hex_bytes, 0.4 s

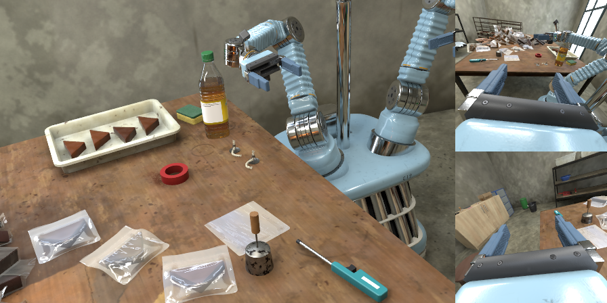R 86 500 1237, 52 7 -85, -85 10 -51, 94. L 539 500 1333, -95 9 -29, -28 9 96, 94. Camera 759, -5 49 87, 99 11 0

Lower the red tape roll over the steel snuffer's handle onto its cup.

7D88A48477357DB805000800800800800800800000
